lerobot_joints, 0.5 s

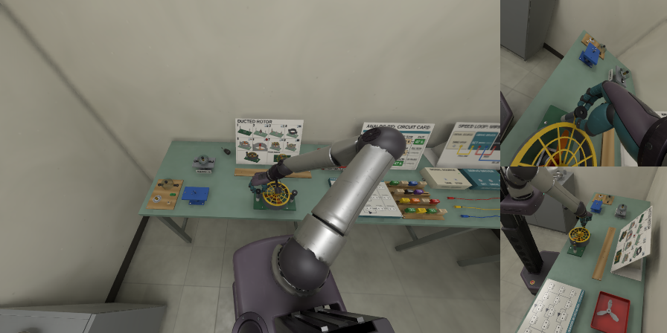R joints 51 63 44 112 -6 20 -93, 446 20 116, -1 0 -100, 29 96 0, 21, tips 14 27 124, 23 63 125, 6 63 124, -10 41 58, -21 40 53. Torso joints 837. Base. Head -10 52. Camera 16 138 896, 61 -11 -79, -17 -99 0
{"j1.pos": 50.7, "j2.pos": 63.1, "j3.pos": 44.0, "j4.pos": 111.6, "j5.pos": -5.6, "j6.pos": 20.0, "j7.pos": -92.6, "grip.pos": 21, "thumb_x.pos": 14.1, "thumb_y.pos": 27.4, "thumb_z.pos": 124.2, "index_x.pos": 23.4, "index_y.pos": 63.3, "index_z.pos": 125.2, "middle_x.pos": 5.6, "middle_y.pos": 62.7, "middle_z.pos": 124.1, "ring_x.pos": -9.6, "ring_y.pos": 40.6, "ring_z.pos": 57.7, "little_x.pos": -21.2, "little_y.pos": 39.7, "little_z.pos": 52.7, "t1.pos": 837.4, "forward.pos": 0.0, "left.pos": 0.0, "turn_left.pos": 0.0, "pan.pos": -9.9, "tilt.pos": 52.0}

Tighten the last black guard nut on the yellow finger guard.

{"j1.pos": 40.7, "j2.pos": 62.5, "j3.pos": 45.2, "j4.pos": 130.5, "j5.pos": 32.9, "j6.pos": -49.8, "j7.pos": -55.7, "grip.pos": 6, "thumb_x.pos": 18.0, "thumb_y.pos": 51.6, "thumb_z.pos": 116.2, "index_x.pos": 21.6, "index_y.pos": 53.3, "index_z.pos": 121.1, "middle_x.pos": 5.7, "middle_y.pos": 55.4, "middle_z.pos": 121.2, "ring_x.pos": -10.6, "ring_y.pos": 42.2, "ring_z.pos": 56.2, "little_x.pos": -21.2, "little_y.pos": 40.7, "little_z.pos": 51.8, "t1.pos": 838.3, "forward.pos": 0.0, "left.pos": 0.1, "turn_left.pos": 0.0, "pan.pos": -9.8, "tilt.pos": 51.8}
